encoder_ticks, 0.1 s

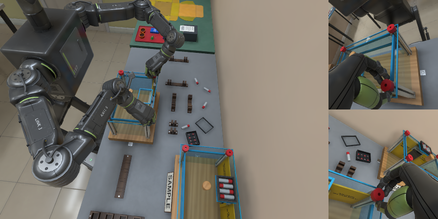R joints 88 55 -92 134 50 -89 93, 420 -191 213, -1 1 -100, 98 -22 -1, 15, tips 12 29 124, 23 63 125, 5 56 124, -10 42 56, -22 42 51. L joints 87 29 -88 83 124 -94 -97, 417 90 213, 1 -1 -100, 89 46 0, 19, tips 14 -28 124, 24 -63 125, 6 -61 125, -10 -42 56, -22 -42 51. Torso joints 450. Base. Camera 519 -572 892, -3 55 -83, 100 10 3
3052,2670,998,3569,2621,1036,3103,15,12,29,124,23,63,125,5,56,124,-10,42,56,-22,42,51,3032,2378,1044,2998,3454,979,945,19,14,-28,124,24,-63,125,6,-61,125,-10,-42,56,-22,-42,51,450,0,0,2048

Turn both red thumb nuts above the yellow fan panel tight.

3036,2576,1016,3535,2643,862,3320,0,20,49,118,22,54,122,6,53,122,-10,43,56,-21,41,52,3032,2313,1046,2947,3422,856,774,4,17,-47,119,22,-53,121,6,-52,121,-11,-42,56,-21,-41,52,450,0,0,2048
